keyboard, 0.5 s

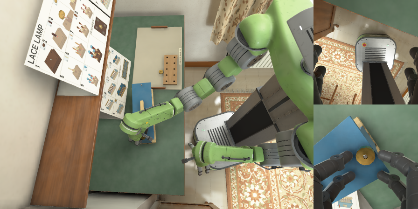R -174 1058 205, 0 100 0, -51 0 -86, 37, tips 19 -27 146, 18 26 147, -18 26 146, -18 -26 147. L 122 1034 84, -1 100 0, -27 0 96, 126, tips 18 74 147, 18 -74 147, -18 -74 147, -18 74 147. Base. Camera 1213, -8 94 33, 100 8 0

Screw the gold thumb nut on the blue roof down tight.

R> d1 s16 q57 x1
